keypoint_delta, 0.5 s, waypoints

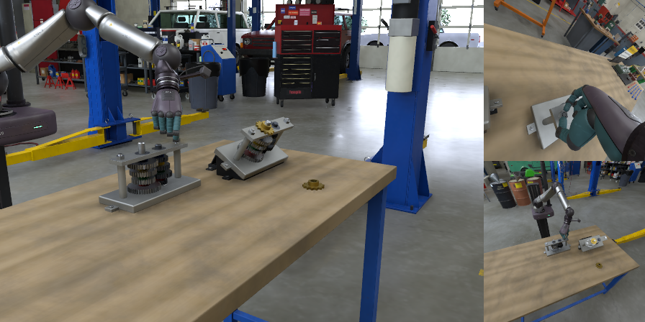R -174 279 1193, 0 100 2, 12 2 -99, 5, tips 18 33 106, 19 61 108, 6 45 63, -10 42 56, -22 41 51. Base. Camera 1256, 0 27 96, 100 0 0

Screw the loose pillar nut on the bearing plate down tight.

R501501503510500501489500491t500496500i500504500m500500500r500499500l501499501 B500500500
